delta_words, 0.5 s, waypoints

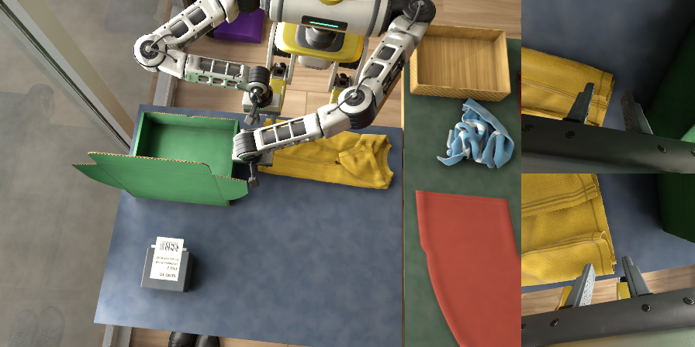R 11 1180 541, 10 99 -12, -98 12 15, 40. L -12 1179 400, 13 98 11, -98 12 15, 40. Base. Camera 1220, 0 96 29, 100 0 0

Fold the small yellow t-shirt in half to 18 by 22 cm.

R right 1 down 29 near 4 tipaway 0 L right 3 down 29 away 4 tipaway 0 B500500500
